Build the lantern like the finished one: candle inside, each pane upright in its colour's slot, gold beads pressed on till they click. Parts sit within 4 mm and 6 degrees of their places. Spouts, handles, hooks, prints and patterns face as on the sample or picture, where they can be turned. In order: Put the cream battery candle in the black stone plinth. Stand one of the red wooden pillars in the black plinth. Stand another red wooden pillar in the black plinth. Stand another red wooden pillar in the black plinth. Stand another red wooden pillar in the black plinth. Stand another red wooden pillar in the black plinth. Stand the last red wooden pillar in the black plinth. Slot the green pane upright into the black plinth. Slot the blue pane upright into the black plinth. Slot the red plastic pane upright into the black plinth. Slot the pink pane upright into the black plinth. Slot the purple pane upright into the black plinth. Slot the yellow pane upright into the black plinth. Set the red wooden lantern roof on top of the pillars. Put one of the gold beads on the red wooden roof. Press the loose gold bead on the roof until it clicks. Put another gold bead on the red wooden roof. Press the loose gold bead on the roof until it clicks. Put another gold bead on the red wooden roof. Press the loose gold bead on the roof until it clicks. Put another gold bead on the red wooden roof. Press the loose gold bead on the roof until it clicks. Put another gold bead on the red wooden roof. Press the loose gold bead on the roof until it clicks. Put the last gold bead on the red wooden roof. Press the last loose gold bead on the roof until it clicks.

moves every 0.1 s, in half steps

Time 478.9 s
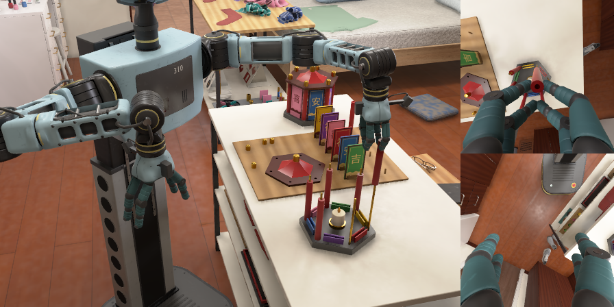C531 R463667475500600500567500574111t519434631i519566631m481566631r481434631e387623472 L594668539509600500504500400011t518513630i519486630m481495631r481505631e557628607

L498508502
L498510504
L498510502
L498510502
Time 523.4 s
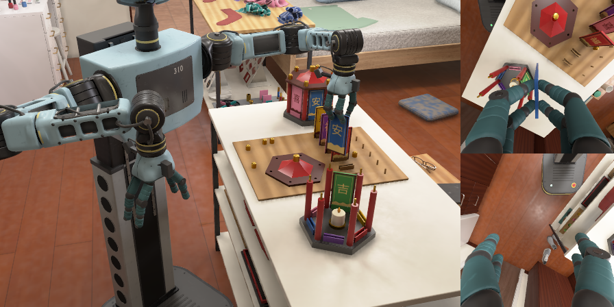C531 R463667475500600500567500574111t519434631i519566631m481566631r481434631e387622472 L579669581500600500570500572000t519506631i519491631m481492631r481507631e553636651

L449458400500552500500
Re502498500 L449458400500552500500e526478411
L449458400500550500500e520462413
Re502506498 L447460400498550500500e514450415
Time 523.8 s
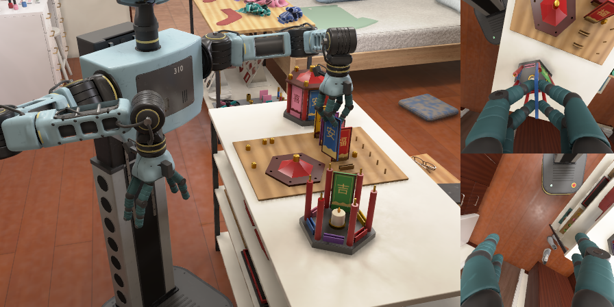C531 R463667475500600500567500574111t519434631i519566631m481566631r481434631e387622472 L571663564500600501587500549000t519506631i519491631m481492631r481507631e558633637

L447466400498550500500e508448412
L447476400498550500500e502450414
L449500402500540500500e498462414
L454526408500528500500e496484420
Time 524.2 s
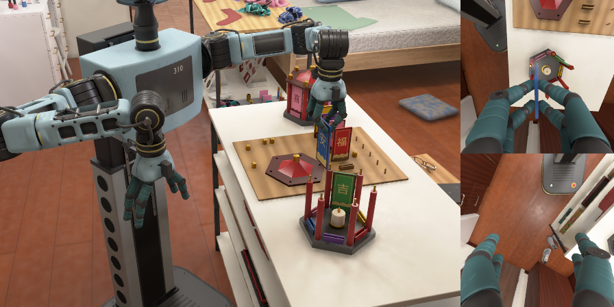C531 R463667475500600500567500574111t519434631i519566631m481566631r481434631e387623472 L563660548500600501597500526000t519506631i519491631m481492631r481507630e559626623

L467552433
L480566463498506500500
L491562486
L496548500
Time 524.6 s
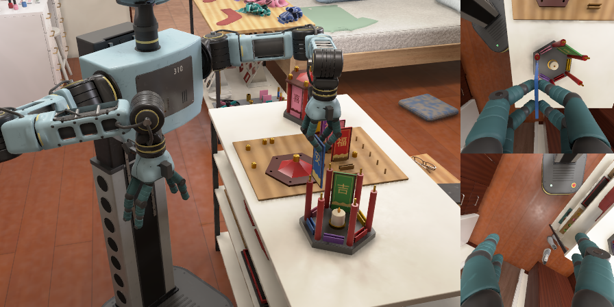C531 R463667475500600500567500574111t519434631i519566631m481566631r481434631e387623472 L560670541500600501598500522000t519506631i519491631m481492631r481507630e559627616

L498530504
L498516502
L498508502
Lt500486493i500523487r500480489
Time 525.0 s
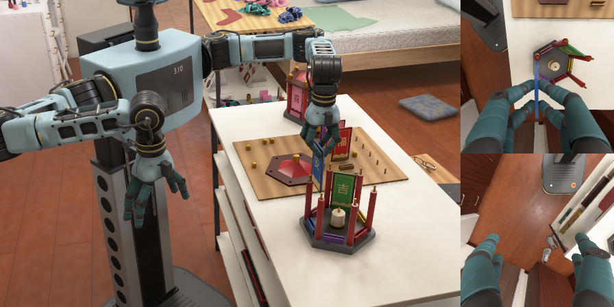C531 R463667475500600500567500574111t519434631i519566631m481566631r481434631e387623472 L560672541500600500598500522000t519506631i519491631m481492631r481507630e559629617

hold
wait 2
L498500502
L498506502500502500500
L498510504
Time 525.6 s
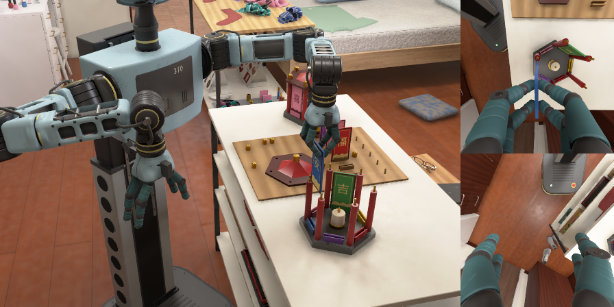C531 R463667475500600500567500574111t519434631i519566631m481566631r481434631e387623472 L560673541500600500598500522000t519506631i519491631m481492631r481507631e559629617

L498512504
L498510504
L498510502
L498510502
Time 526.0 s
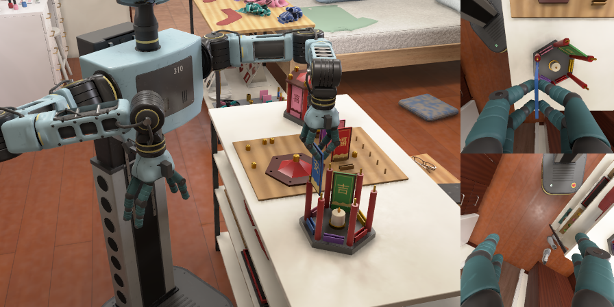C531 R463667475500600500567500574111t519434631i519566631m481566631r481434631e387623472 L560675541500600500598500521000t519506631i519491631m481492631r481507631e559630617

L500512502
L500510502
hold
hold
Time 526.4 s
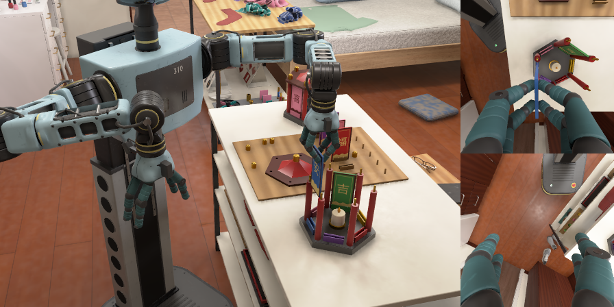C531 R463667475500600500567500574111t519434631i519566631m481566631r481434631e387623472 L560677541500600500598500521000t519506631i519491631m481492631r481507631e559631617

hold
hold
L498520502
L498544502
L498574502
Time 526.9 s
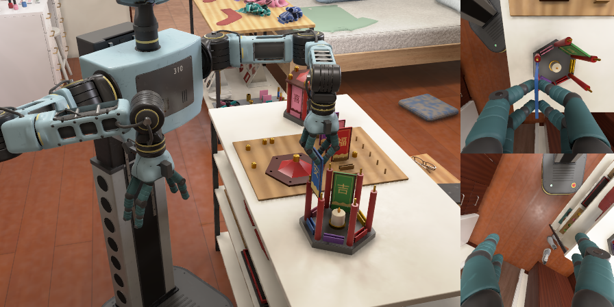C531 R463667475500600500567500574111t519434631i519566631m481566631r481434631e387623472 L560679541500600500598500521000t519506631i519491631m481492631r481507631e559632618

L500596504
L498604504
L498598504
L498578502
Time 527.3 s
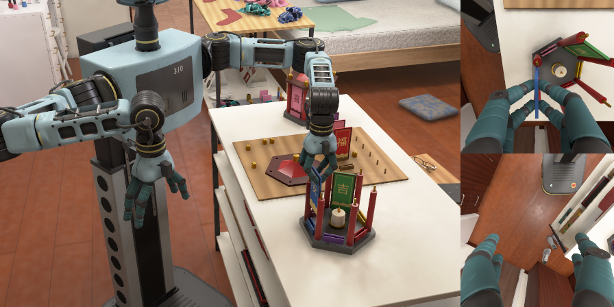C531 R463667475500600500567500574111t519434631i519566631m481566631r481434631e387623472 L560695541500600501598500521000t519506631i519491631m481492631r481507631e559638618

L498558502
L498538502
L498524502
hold
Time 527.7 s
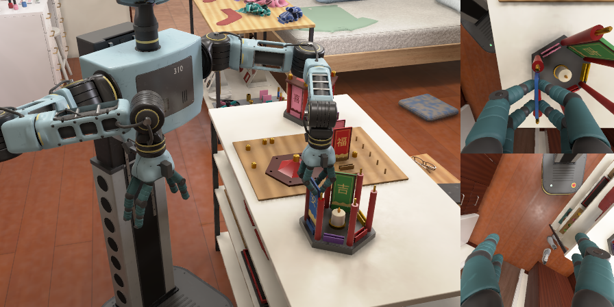C531 R463667475500600500567500574111t519434631i519566631m481566631r481434631e387623472 L560703541500600501598500521000t519506631i519491631m481492631r481507631e559641618

L500504502
hold
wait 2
L498500502
L498504502
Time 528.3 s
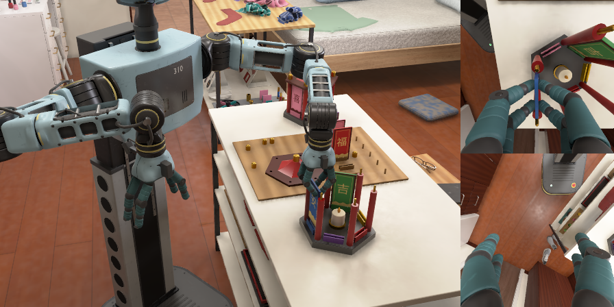C531 R463667475500600500567500574111t519434631i519566631m481566631r481434631e387623472 L560704541500600500598500521000t519506631i519491631m481492631r481507631e559641618

L498508502
L498512502
L498514502
L498514502
